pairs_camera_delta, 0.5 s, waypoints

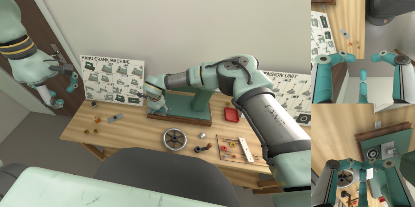R 7 35 709, 6 46 89, 78 -58 24, 4, tips 0 -11 131, 6 0 130, -12 6 133. L -297 -21 392, -1 62 79, 36 74 -57, 40, tips 0 28 133, 24 -14 133, -24 -14 133. Base. Head 10 52. Camera 692, 0 -62 -79

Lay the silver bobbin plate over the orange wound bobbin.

R: position x=-12 y=-9 z=+37 rotation rx=-0.5 ry=-4.9 rz=-10.6 grip=-4 thumb thumb_x=+0 thumb_y=+4 thumb_z=-3 index index_x=-8 index_y=-1 index_z=-6 middle middle_x=+12 middle_y=-6 middle_z=-8 | L: position x=+0 y=+0 z=+0 grip=+1 thumb thumb_x=+0 thumb_y=+1 thumb_z=+0 index index_x=+0 index_y=+0 index_z=+0 middle middle_x=+0 middle_y=+0 middle_z=+0 | base forward=+0 left=+0 turn_left=+0.0
